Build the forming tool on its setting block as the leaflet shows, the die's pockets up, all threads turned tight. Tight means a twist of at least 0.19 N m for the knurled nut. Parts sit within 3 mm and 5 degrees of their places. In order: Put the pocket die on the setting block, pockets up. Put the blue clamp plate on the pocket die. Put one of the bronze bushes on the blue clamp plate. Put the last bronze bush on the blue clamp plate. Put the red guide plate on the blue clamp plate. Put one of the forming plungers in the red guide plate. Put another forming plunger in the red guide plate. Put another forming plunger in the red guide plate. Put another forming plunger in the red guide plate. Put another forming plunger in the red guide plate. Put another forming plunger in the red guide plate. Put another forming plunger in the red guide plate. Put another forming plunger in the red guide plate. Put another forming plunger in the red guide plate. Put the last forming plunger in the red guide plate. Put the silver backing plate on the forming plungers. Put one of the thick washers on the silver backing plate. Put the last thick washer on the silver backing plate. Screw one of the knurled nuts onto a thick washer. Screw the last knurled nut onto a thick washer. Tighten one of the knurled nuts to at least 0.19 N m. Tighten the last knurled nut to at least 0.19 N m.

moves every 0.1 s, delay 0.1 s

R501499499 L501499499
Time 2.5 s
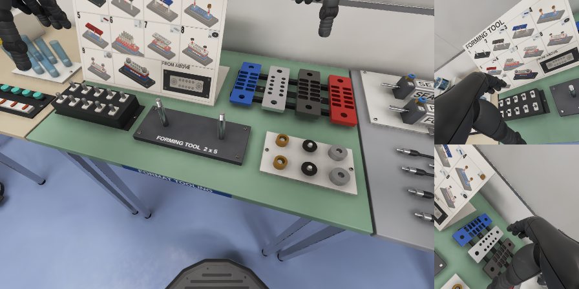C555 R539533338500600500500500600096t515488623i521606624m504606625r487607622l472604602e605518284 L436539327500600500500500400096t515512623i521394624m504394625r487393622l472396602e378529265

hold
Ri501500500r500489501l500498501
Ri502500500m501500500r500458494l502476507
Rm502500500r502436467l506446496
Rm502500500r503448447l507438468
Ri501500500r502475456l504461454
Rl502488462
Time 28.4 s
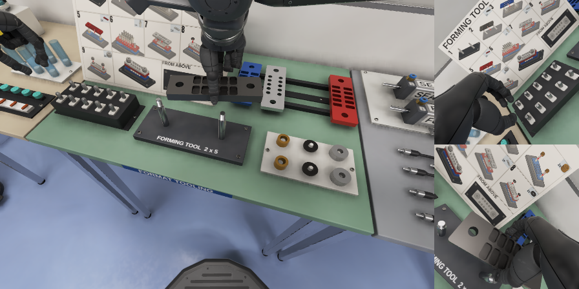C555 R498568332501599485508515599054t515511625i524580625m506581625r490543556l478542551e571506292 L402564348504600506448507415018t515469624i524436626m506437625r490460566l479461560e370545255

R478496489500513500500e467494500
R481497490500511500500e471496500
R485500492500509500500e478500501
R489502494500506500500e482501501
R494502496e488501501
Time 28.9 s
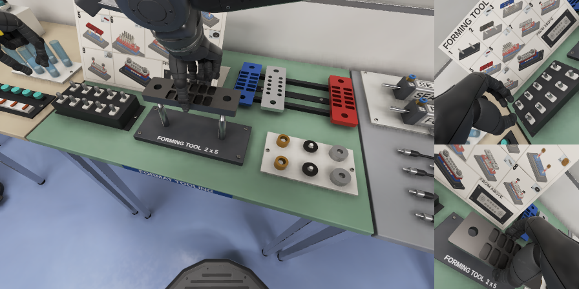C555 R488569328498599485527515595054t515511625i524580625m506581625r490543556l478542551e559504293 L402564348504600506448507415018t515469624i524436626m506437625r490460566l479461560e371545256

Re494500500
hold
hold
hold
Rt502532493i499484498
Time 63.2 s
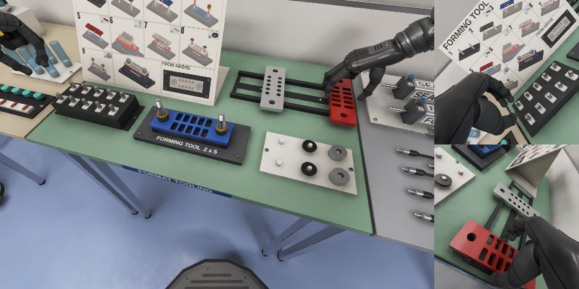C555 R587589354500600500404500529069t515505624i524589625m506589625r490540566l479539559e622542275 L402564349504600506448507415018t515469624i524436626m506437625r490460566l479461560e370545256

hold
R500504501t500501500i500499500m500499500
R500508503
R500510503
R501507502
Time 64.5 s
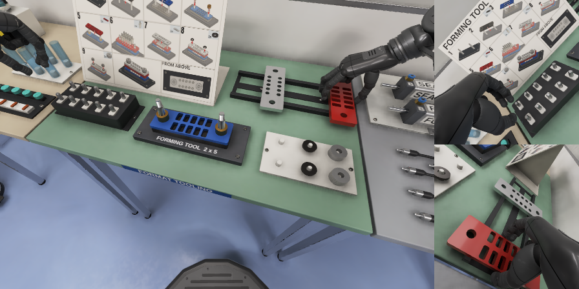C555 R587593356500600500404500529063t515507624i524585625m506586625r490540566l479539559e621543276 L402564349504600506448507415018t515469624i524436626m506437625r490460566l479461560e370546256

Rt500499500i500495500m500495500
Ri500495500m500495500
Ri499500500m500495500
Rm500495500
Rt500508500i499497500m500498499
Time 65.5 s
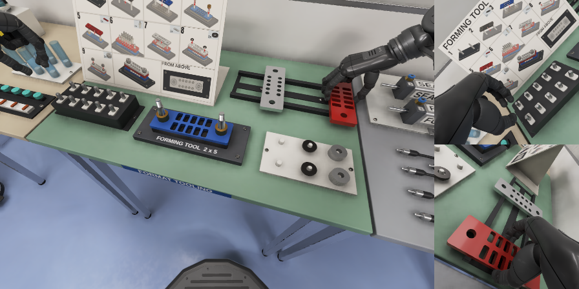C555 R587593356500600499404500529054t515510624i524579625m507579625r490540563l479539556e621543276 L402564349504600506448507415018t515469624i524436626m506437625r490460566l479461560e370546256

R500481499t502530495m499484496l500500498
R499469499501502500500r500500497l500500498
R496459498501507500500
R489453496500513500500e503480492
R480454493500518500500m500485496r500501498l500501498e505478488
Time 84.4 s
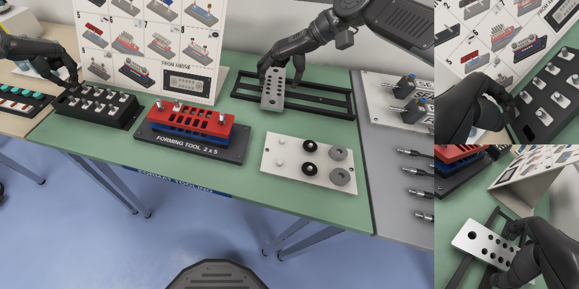C555 R545589367500600500404500528072t515503624i524590625m506590625r490540566l478539560e602542293 L405584360504600506448507415002t515463624i524446626m506446625r490460565l479461559e373550263

L501489499r500500497
L501482499t500495499i499503499m500503499r500499498l500499498
L501475499r500499498
L501471499
L504468497
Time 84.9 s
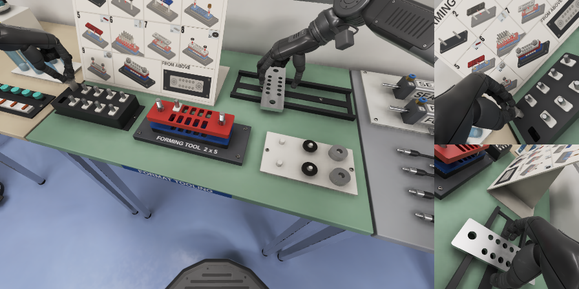C555 R545589367500600500404500528072t515503624i524590625m506590625r490540566l478539560e602542293 L405576360504600506448507415001t515462624i524445626m506446625r490459561l478460556e374548264

L509466495
L521469489e501488500
L535477482
L547485475
L552489472
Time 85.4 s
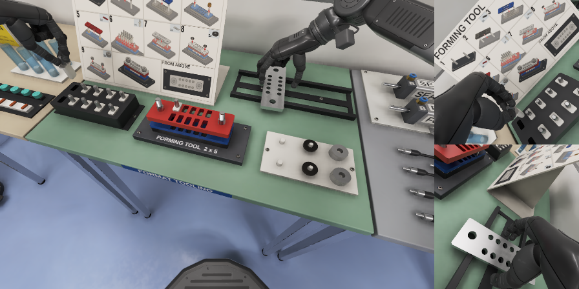C555 R545589366500600500404500528072t515503624i524590625m506590625r490540566l478539560e602542293 L417564354503600506448507415001t515462624i524445626m506446625r490459561l478460556e374543263

L553491472
L554491472
L554491473t499495499l501500499e505490507
L554491472
L554492472
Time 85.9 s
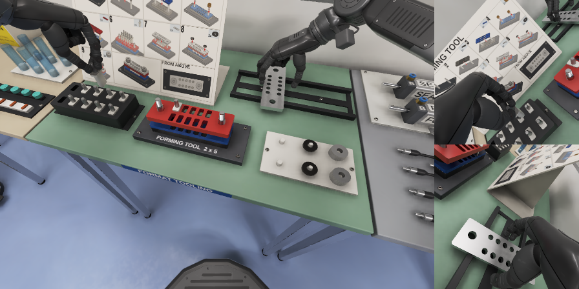C555 R545589367500600500404500528072t515503624i524590625m506590625r490540566l478539560e602542293 L441560341503600506448507415002t515462625i524445626m506446625r490459561l479460555e375540265

L554493472
L553493475
L551494478
L547497481
L542500485e519489521
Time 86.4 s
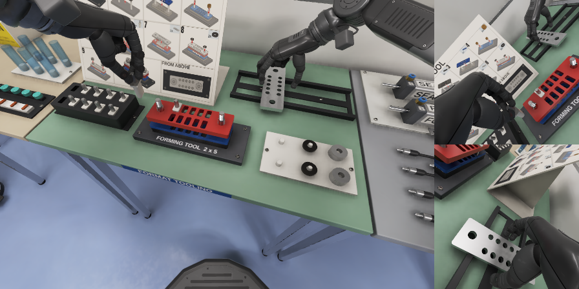C555 R545589367500600500404500528072t515503624i524590625m506590625r490540566l478539560e602542293 L466558330503600506448507415001t514462625i524445626m506446625r490459561l479460555e383535275

L534503488500500499500e518490517
L527507491
L518507494
L508505497
hold
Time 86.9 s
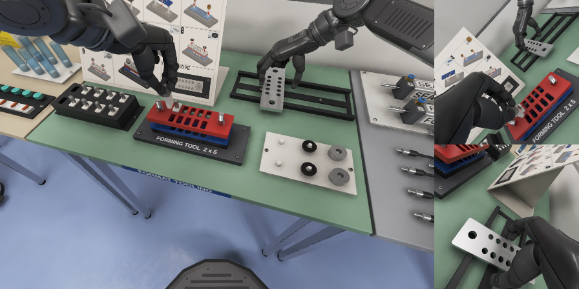C555 R545589367500600500404500528072t515503624i524590625m506590625r490540566l478539560e602542293 L477561327504600506448507415001t514462625i524445626m506446625r490459561l479460555e389533281

hold
hold
Lt500495498m500502500
hold
hold
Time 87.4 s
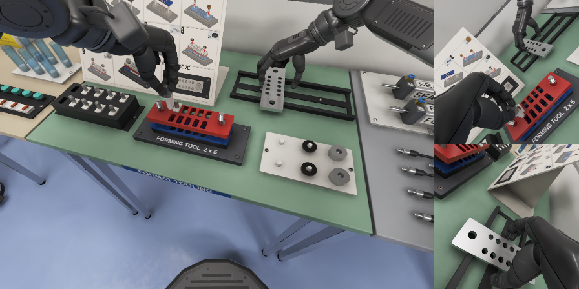C555 R545589367500600500404500528072t515503624i524590625m506590625r490540566l478539560e602542293 L477561327504600506448507415001t514462624i524445626m506446626r490459561l479460555e389533281

L499499499
hold
hold
hold
L499504498501504501500
L498509497502508502500
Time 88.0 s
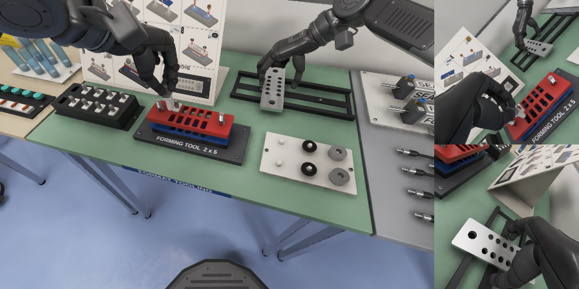C555 R545589367500600500404500528072t515503624i524590625m506590625r490540566l478539560e602542293 L477562327504600506447507415001t514462624i524445626m506446626r490459561l479460555e388534281

L497516496503510503500
L498518497503509502500
L500517498502506501500
L500513499
L500512499
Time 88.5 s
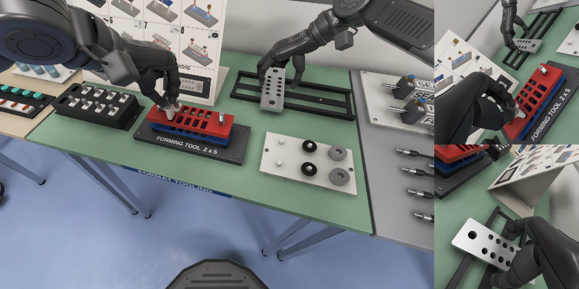C555 R545589367500600500404500528072t515503624i524590625m506590625r490540566l478539560e602542293 L476569326502600509437509423001t514462624i524445626m506446626r490459561l479460555e386539280

L500513499
L500515499
L500515499
L500512499
L501508499
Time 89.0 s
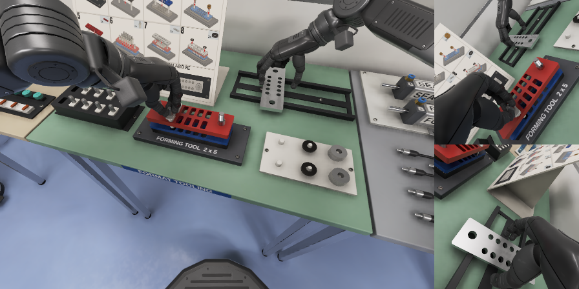C555 R545589367500600500404500528072t515503624i524590625m506590625r490540566l478539560e602542293 L476576326502600509437509423001t514462624i524445626m506446626r490459561l479460555e385542280

hold
L500500499
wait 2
L500499499t501498499i500502499m500501499
Lt500501500i500501500m500501500
L500498499i500499500m500499500
L500497499t500501500i500498500m500498500
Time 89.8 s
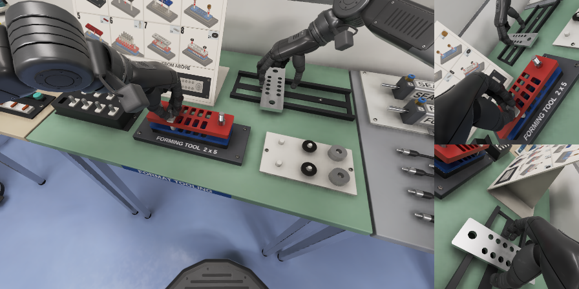C555 R545589367500600500404500528072t515503624i524590625m506590625r490540566l478539560e602542293 L476577326502600509437509423003t514463624i524445626m506446626r490459561l479460555e385543280

L500488499t500502500i500497500m500497500
L498479500t500503500i500497500m500497500e501488499
L487474503500499500500t501507500i500493500m500491500r500500502l500500502
L472479507499498500500t501505500m500493499l500501502
L456488512499497500500t501503500l500501503
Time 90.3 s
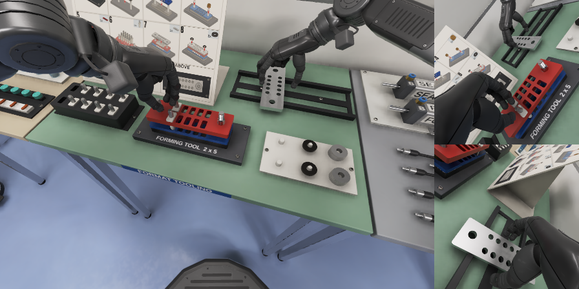C555 R545589367500600500404500528072t515503624i524590625m506590625r490540566l478539560e602542293 L472569327502600509438508422016t514469624i524438626m506438626r490459562l479460556e383539277

L445497515499497499500r500500502
L440504516499497499500l500500502
L440507517499497499500r500500502l500500502
L441508517499497500500r500500502e483509471
L442509517500496500500e486506473
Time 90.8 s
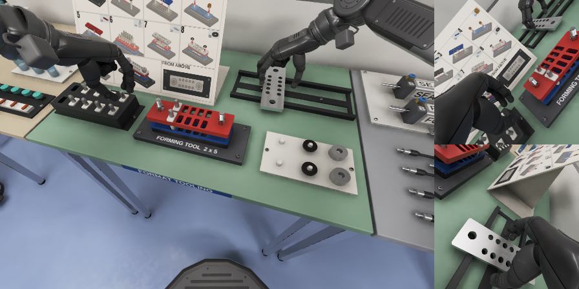C555 R545589367500600500404500528072t515503624i524590625m506590625r490540566l478539560e602542293 L445571335503600507442508419018t515470624i524436626m506437625r490459565l479461559e373544262

L442508516500496500500
L442509516499496499500
L444509516499497499500
L450509515499497500500
L461512511500498500500
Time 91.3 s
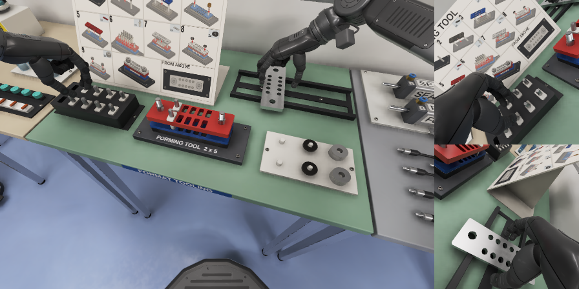C555 R545589367500600500404500528072t515503624i524590625m506590625r490540566l478539560e602542293 L418575343504600506447507416018t515470624i524436626m506437625r491459566l479461560e369547253

L473517507500498500500
L486520503
L495519501
L500512500
L501504499
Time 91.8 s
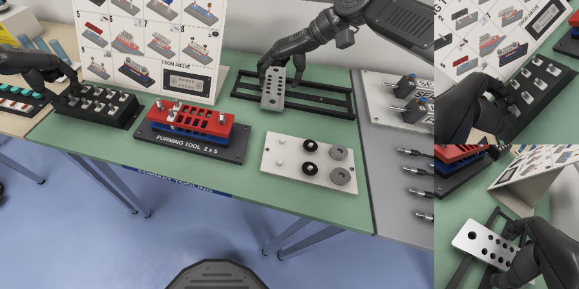C555 R545589367500600500404500528072t515503624i524590625m506590625r490540566l478539560e602542293 L411584346504600506448507415018t515470624i524436626m506437625r491459566l479461560e368550251

hold
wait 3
L502498499
hold
hold
hold
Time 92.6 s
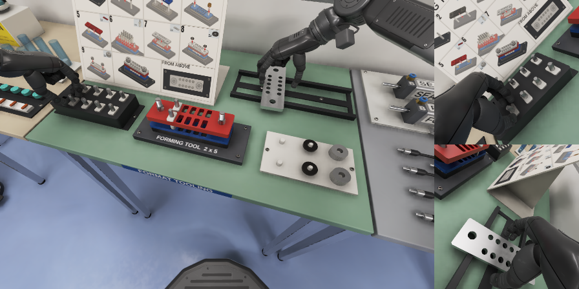C555 R545589367500600500404500528072t515503624i524590625m506590625r490540566l478539560e602542293 L411584346504600506448507415018t515470624i524436626m506437625r491459566l479461560e368550251

Lt500497500i500504500m500502500
Lt500495500i500506500m500505500
Li500506500
Lt500495500i500506500m500505500
Lt500496500i500506500m500505500
Lt500496500i500507500m500505500
